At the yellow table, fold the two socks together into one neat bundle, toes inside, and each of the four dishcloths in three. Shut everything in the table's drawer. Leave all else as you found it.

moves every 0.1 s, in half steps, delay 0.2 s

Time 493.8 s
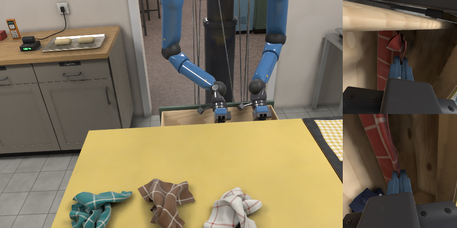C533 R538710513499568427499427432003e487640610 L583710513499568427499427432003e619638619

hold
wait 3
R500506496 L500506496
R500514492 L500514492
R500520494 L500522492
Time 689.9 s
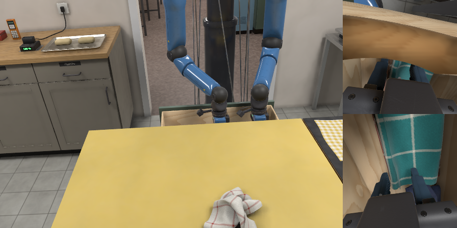C533 R538729539499600493500493400043e495642603 L583729539499600493499493400043e612641611

R502498516514500500500 L500498516514500500497
R500496512 L500496510510500500500
R498492506504500500497 L500492504
R498482500 L500482500
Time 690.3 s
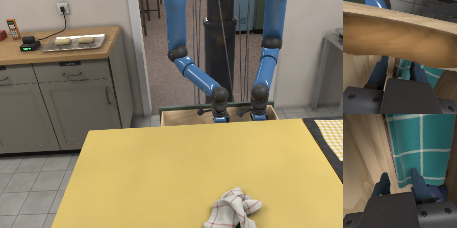C533 R538728542499600502500502400043e495642602 L583728542499600502499502400043e611641610

R500472494 L500472496
R500464492498500500500 L500464492
R500456488496500500500 L500456488498500500500
R500448484496500500500 L500448484494500500500
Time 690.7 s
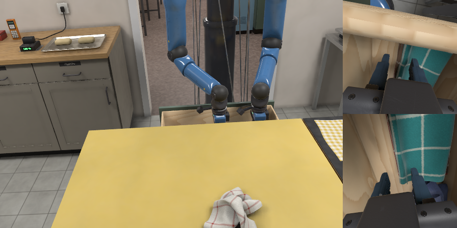C533 R538724542500600503500503400041e495642603 L583724542500600503499503400040e612641610

R500440480492500500500 L500440480492500500500
R500428476486500500500 L500428476488500500500
R502418470482500500500 L500418470482500500500
R502412468478500500500 L500414466478500498500
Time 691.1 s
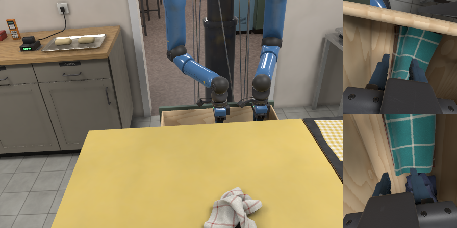C533 R538711538500600497500497400040e493641605 L583711538499600498499498400040e612640613

R500414466476500500500 L500414466476500498500
R500414466474500500500 L500414468474500500500
R500416466472500500500 L500416466470500500500
R500424466472500500500 L500422464470500500500
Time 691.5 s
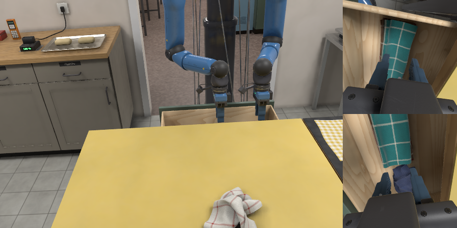C533 R538694532500599483499483401040e492641607 L583694531500599483499483401040e614640615

R500430464474500502500 L502430462474500500500
R492438460478500502500 L504440460478500500500
R482446456480500500500 L508446456482500500500
R468452454482500500500 L512452452484500500500
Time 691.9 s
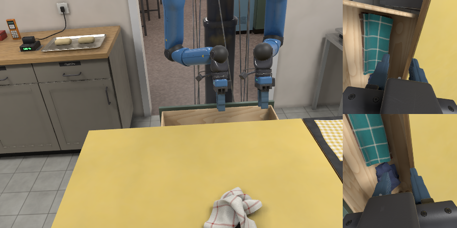C533 R538677524499593463500463407040e491641608 L583677524499593463499463407040e615639617

R456452450484500500500 L516454450484500500500
R444456448486502500500 L520456450484500500500
R434462446486502500500 L524460446486498500500
R426466444488500500500 L528468444490498498500
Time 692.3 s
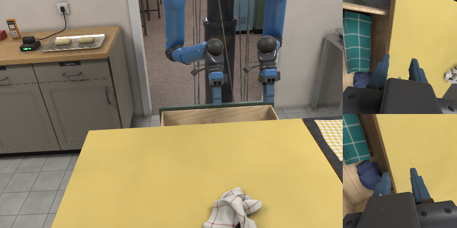C533 R530664512500586450500450414040e494641607 L586664512499586450499450414040e611640612

R422472444492500500500 L530474442492500498500
R434482454494500502500 L526482452494500500500
R452492468496500502500 L518490468
R476496484 L510496486
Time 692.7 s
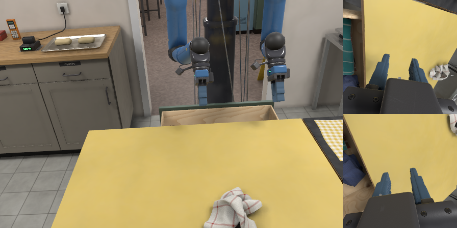C533 R515658502500583444499444417040e497641605 L591658501499583444499444417040e608641605

R492498496
L500498502
hold
R502498498500502498500 L500498500498500500500
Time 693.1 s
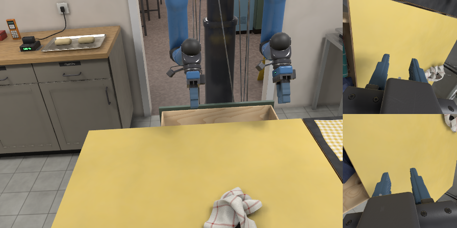C533 R508656497499582442500442418040e498642603 L594657497499582443500443418040e607642602

R504494486500506494500 L502496498496500500500
R508490470500514490500 L504490496494500500500
R512484454500520484500 L508484492492500500500
R514480444500524478500 L510480492492500500500
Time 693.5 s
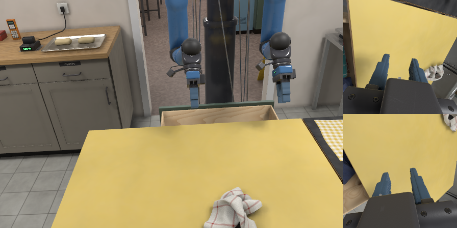C533 R509656495500582442495442418040e498642599 L594656497499581441500441419040e607642603

R514478440500528476500 L510478492492500500500
R516480440500528476500 L510478490490500500500
R518480440500528476500 L508478490490500500500
R518482440500528476500 L508478492492500500500
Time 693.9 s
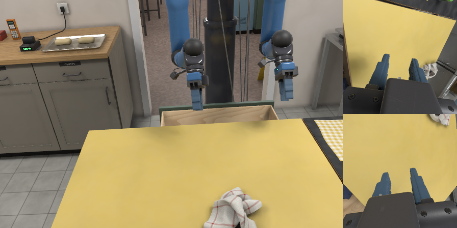C533 R512652484501582442473445421040e500641588 L596652495499578437500437422040e607642603

R520484440500528476500 L508476492492500500500
R520484438500526476500 L508476492492500500500
R520486438500526476500 L508478490492500500500
R520488440502528478500 L506478490492500502497
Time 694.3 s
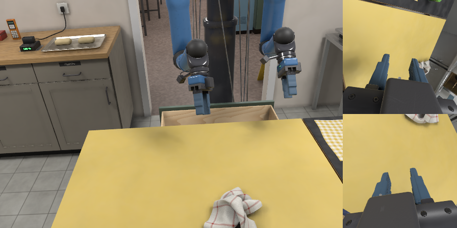C533 R516648469504581442444453431040e503638571 L598647493499573431500431427040e607642603

R524488440502528476500 L506478492494500506500
R524488438500526476500 L506476492494502510500
R524490440500526476500 L506476490494504516500
R526490440500526476500 L506478490494504520500
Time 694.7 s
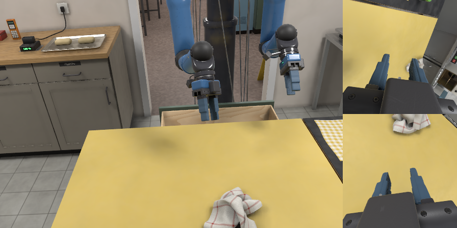C533 R520646457506581442426464443040e505634562 L599642491497569428501428431040e607642602

R528492440502526476500 L504478492496504526500
R528492440502526476500 L504476492496506530497
R528492438502526476500 L504476490496508530500
R528494440502526476500 L504478490496506530500
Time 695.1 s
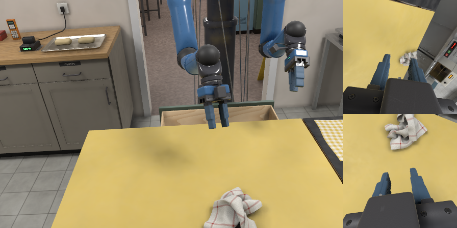C533 R526644443509580441411480460040e507628550 L600637489485565426511426433037e606642600

R522496454500520480500 L502482494496504526500
R516498470500514486500 L502486496498504518500
R508498486 L500492498498502510500
hold
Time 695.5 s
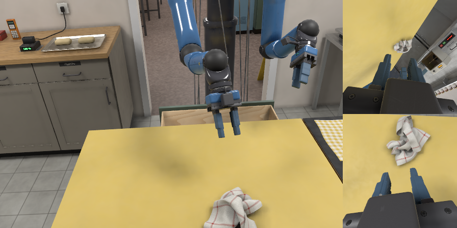C533 R532643430512579440403497477040e510620541 L601633487468558425524428434034e606642597

hold
hold
hold
R500508500e500506500 L500508500e500506500
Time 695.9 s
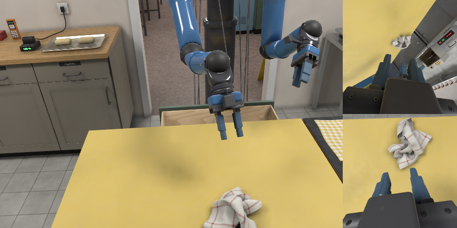C533 R533643428512579440402500480040e510619539 L601632487464556425526429435034e606642596

R500520500e500520500 L500522500e500520500
R500534500e500534500 L500534500e500534498
R500546500e500542502 L500544500e500540502
R500552500e500544502 L500550500e498540506
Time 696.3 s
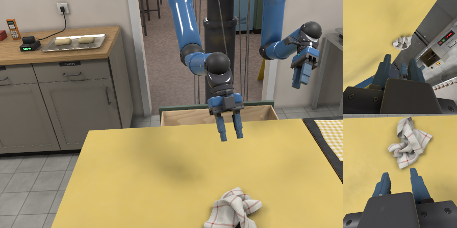C533 R533646428512579440402499480040e510623539 L601635487464556425526429435034e606646597

R500546500e500542502 L500546502e500540502
R500540500e500542500 L500542502e500540500
R500538500e500540500 L500538500e500542498
R500540500e500540500 L500540500e500540498
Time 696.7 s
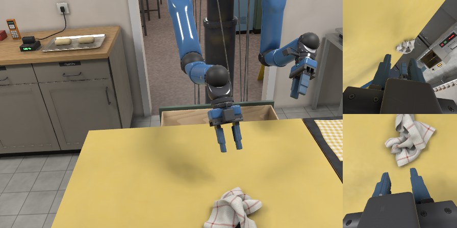C533 R533657428512579440402499480040e510633539 L601646487464556425526429435034e606655598

R500540500e500540500 L500540500e500540498
R500538500e500540500 L500538500e500540498
R500538502e500540500 L500536500e500540498
R500534502e500540500 L500534502e500540496
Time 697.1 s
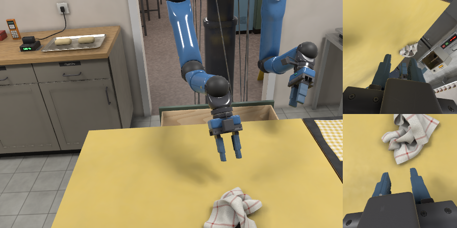C533 R533665428512579440402499480040e510640539 L601654487464556425526429435034e606662598

R500526500e500538498 L500526502e502540492
L500514500
hold
hold
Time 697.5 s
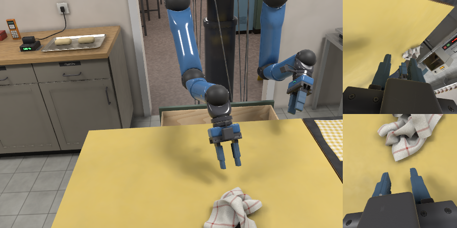C533 R533672428512579440402499480040e510648539 L601661487464556425526429435034e606671597

L500500502
R500502502
R500502500
R502502492500496500500
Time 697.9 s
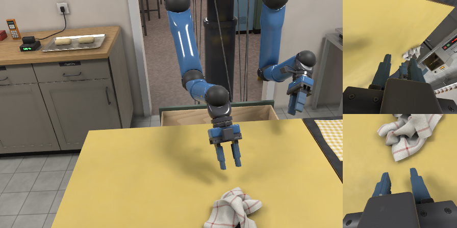C533 R533672428512579440402499480040e510649539 L601662487464556425526429435034e606671597

R506502480502490500500
R508504470502484500500
R510506462502480500500
R510508462504478500500
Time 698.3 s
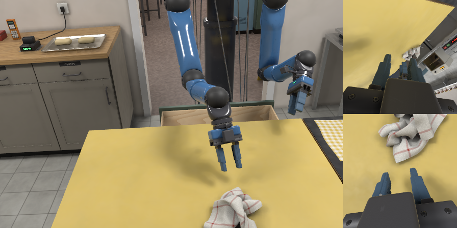C533 R534673425515579441403500475040e510645535 L601662487465556425526429435034e606671597

R510508466504480500500
R508508472502484500500
R506508478500488500500
R506510484
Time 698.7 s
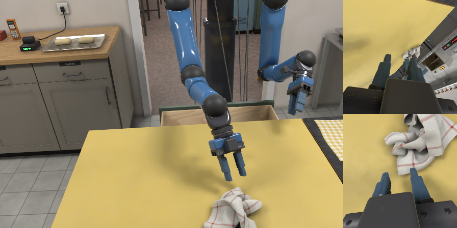C533 R536675417524581446408500460040e509636527 L601662487465556425526429435034e606671597

R504510490500498500500
R504512494
R502512494
R504514494
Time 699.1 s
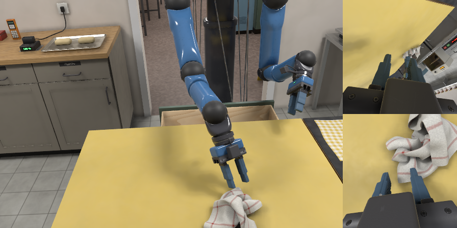C533 R537677414526581447410501456040e509632524 L601662487465556425526429435034e606671597

R502516496
R502518498
R500518498
R500514498
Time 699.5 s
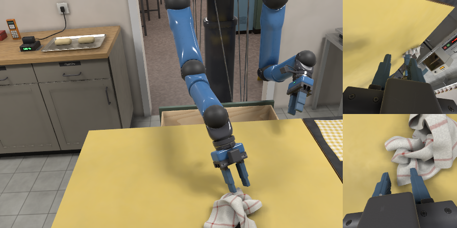C533 R537681413526581447410500456040e510630523 L601662487464556425526429435034e606671597

R500510500
hold
hold
hold
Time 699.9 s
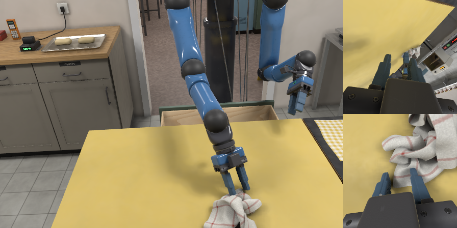C533 R537684412526581447410500456040e510629522 L601662487464556425526429435034e606671597

R500500500500500500494
hold
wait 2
R500500502500500500494
hold
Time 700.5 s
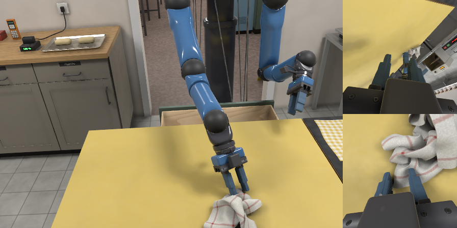C533 R537684412526581447410500456034e510629522 L601662487464556425526429435034e606671597

hold
R500500500500500500497
hold
hold
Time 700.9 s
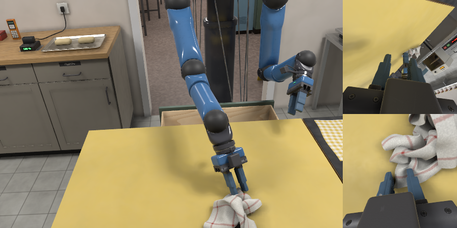C533 R537684413526581447410500456025e510630522 L601662487464556425526429435034e606671597

R500498500500500500495
hold
R500500500
hold
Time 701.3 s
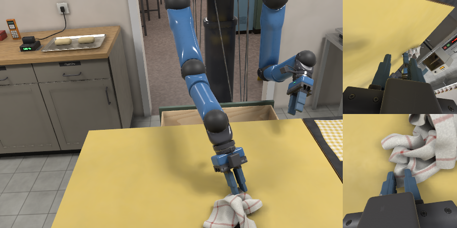C533 R537684413526581447410500456020e510630522 L601662487464556425526429435034e606671597

R500498500500500500496
hold
R500500500
hold
R500500500500500500496
hold
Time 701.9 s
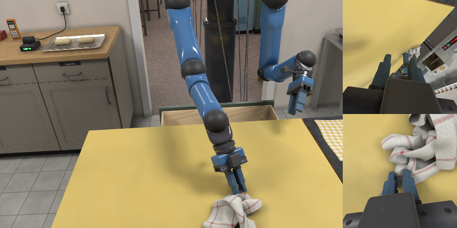C533 R537684412526581447410500456016e510629522 L601662487464556425526429435034e606671597

hold
hold
R500498502500500500497
hold
hold
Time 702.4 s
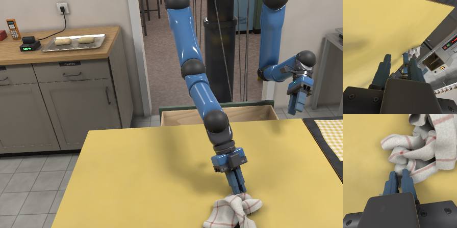C533 R537684412526581447410500456012e510629522 L601662487464556425526429435034e606671597

hold
R500498498500500500497
R500496500
R500494500
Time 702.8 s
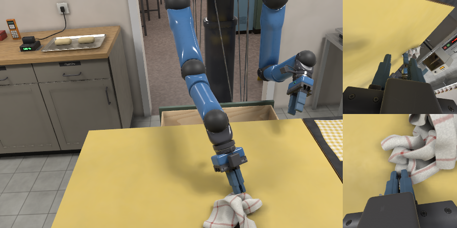C533 R537684413526581447410500456003e510630522 L601662487464556425526429435034e606671597

hold
R500496500
hold
hold
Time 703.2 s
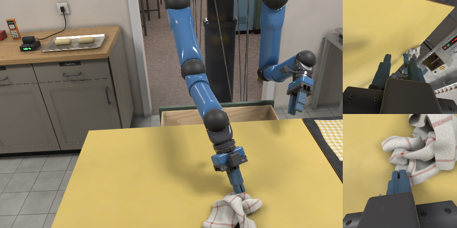C533 R538683412526581447410500456003e510629522 L601662487464556425526429435034e606671597

hold
R500494500 L500494500
R500482500e500482500 L500482500e500482498
R500468500e500464500 L500468500e500464500
R500454502e500458500 L500456502e500458498
